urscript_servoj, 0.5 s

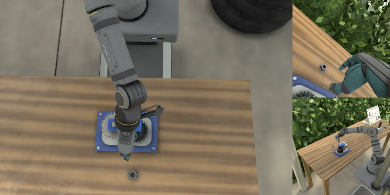R joints 30 33 46 91 -56 40 53, 598 32 143, -1 0 -100, 98 -21 -1, 26, tips 13 13 104, 13 66 105, 5 37 63. Torso joints 533. Base. Camera 708 86 1035, -28 -1 -96, -3 100 0
servoj([0.5179, 0.5684, 0.8088, 1.5843, -0.9723, 0.7019, 0.9231])
rq_move(173)
set_thumb([0.013, 0.013, 0.104])
set_index([0.013, 0.066, 0.105])
set_middle([0.005, 0.037, 0.063])
set_torso([0.533])
set_base([0.000, 0.000, 0.0000])

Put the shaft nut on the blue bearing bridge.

servoj([0.1710, 0.9016, 0.5555, 1.2574, -1.1942, 0.8219, 1.3345])
rq_move(169)
set_thumb([0.013, 0.012, 0.104])
set_base([0.000, 0.000, 0.0001])
